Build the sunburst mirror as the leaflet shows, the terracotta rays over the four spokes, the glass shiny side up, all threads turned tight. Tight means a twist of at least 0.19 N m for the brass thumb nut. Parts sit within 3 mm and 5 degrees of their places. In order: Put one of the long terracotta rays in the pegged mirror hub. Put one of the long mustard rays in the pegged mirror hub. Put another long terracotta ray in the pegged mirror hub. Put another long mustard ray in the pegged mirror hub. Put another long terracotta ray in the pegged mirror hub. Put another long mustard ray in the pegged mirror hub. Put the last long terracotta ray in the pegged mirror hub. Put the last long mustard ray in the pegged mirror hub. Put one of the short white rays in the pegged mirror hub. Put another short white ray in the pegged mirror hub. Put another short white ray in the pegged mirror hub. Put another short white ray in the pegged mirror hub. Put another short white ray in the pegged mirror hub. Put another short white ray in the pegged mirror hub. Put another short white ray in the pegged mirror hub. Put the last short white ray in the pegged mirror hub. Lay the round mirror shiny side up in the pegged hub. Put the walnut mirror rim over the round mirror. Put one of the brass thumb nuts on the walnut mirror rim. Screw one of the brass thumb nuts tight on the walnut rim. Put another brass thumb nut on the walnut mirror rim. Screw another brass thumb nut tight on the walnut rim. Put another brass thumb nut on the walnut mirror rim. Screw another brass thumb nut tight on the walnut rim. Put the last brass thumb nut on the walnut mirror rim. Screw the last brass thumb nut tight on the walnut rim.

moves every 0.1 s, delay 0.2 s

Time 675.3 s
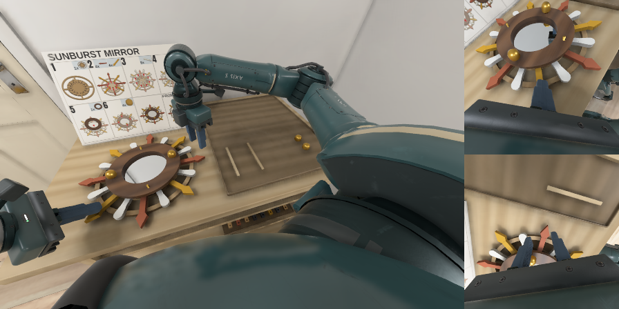C546 R482583342500600500576500435038e552543348 L423592295532570564567532432000e379530194 E463546

R565500517500460500500
R564500517500459500500
R564500516500459499500
R564500516500459499500
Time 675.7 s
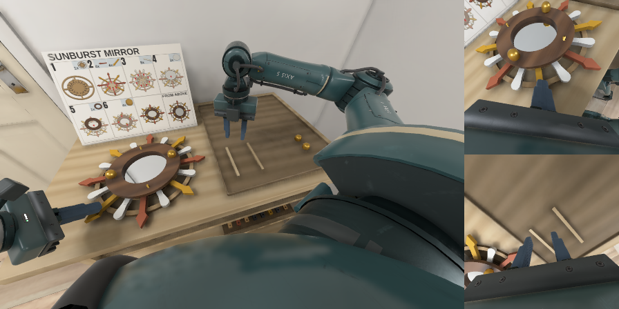C546 R511583350500600500599500487038e580543340 L423592296532570564567531432000e379530194 E463546

R565501517500461500500
R565503517500464500500
R562505517501468500500
R554509515501474500500
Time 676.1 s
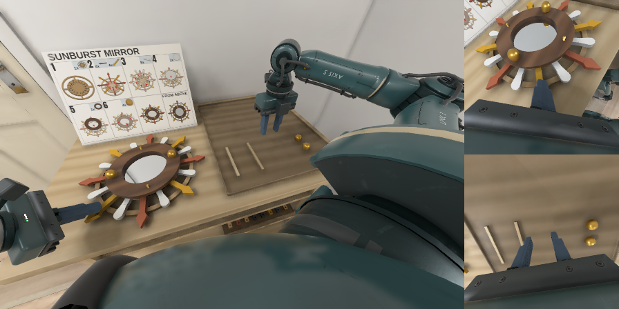C546 R539583357500600500590500545038e603541324 L423592296532570564567531432000e379530194 E463546

R545513512500481499500
R532512508500489499500
R519509505500495499500
R510506503
